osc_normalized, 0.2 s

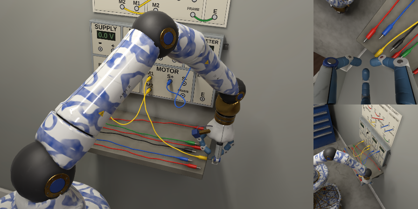R 512 -281 862, 7 8 -99, 98 18 8, 22, tips 0 -19 132, 16 10 132, -16 10 133. Base. Camera -290 -312 1456, 85 25 -47, 30 -95 5

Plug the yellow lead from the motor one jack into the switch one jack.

[0.124, 0.053, -0.019, 0.000, -0.003, -0.004, 0.68, 0.000, 0.000, 0.000, 0.000, 0.000, 0.000, 0.000, 0.000, 0.000, 0.000, 0.000, 0.000]
